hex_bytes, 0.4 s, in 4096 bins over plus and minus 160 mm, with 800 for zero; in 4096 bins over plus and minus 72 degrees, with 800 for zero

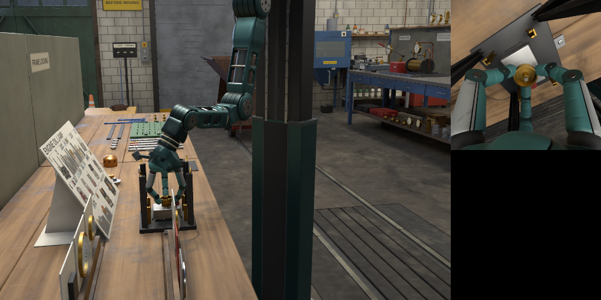R -179 442 1256, -2 99 11, 76 -6 65, 33, tips 0 -26 151, 22 13 151, -21 12 151. Base. Camera 517, 0 23 97, 100 1 0

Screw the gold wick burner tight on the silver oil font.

8017FC7FA800800800E02800800800800800800800800800800800800
